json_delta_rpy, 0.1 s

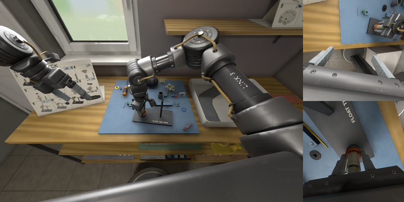R 490 -11 884, 0 0 -100, -85 53 0, 42. L 450 245 1097, 0 -31 -95, -34 -89 29, 110. Base. Head -9 50. Camera 127 -12 1400, 64 -11 -76, -16 -99 0

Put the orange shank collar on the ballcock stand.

{"right": {"position": {"x": -0.1, "y": -0.4, "z": -0.3}, "grip": 0.34}}
